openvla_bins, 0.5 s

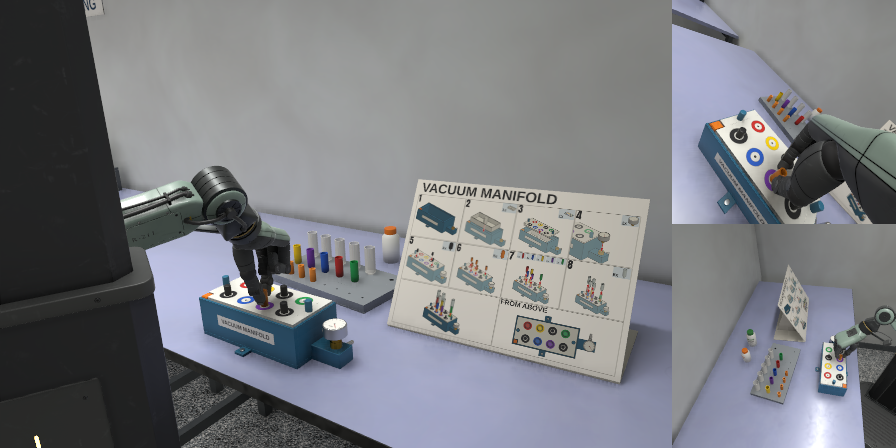R -134 123 1049, 9 93 36, 33 -37 87, 1, tips 20 41 149, 21 70 150, 8 53 76, -13 52 68. Base. Camera 545, -6 -95 -31

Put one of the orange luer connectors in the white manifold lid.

128 122 126 128 128 128 30 128 119 129 127 137 129 128 127 131 128 126 133 128 128 128
